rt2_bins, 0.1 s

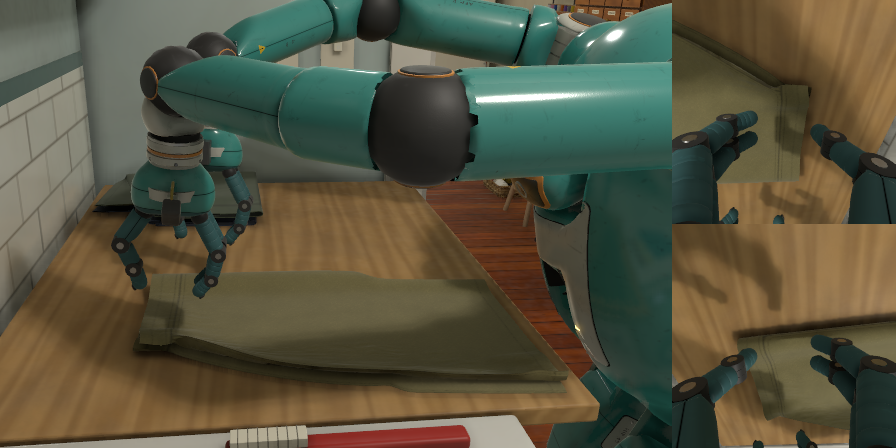R 606 -70 85, 6 7 -100, -100 0 -6, 53, tips 0 -36 145, 12 34 147, -12 34 147. L 621 99 84, 10 -8 -99, 99 12 9, 52, tips 0 35 146, 12 -34 147, -12 -34 147. Base. Camera 446 831 412, -2 -94 -33, -100 2 2

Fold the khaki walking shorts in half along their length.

0 128 128 128 128 128 128 148 128 128 128 128 128 128 128 128 128 127 125 129 128 128 126 148 128 128 128 128 128 128 128 128 128 130 125 130
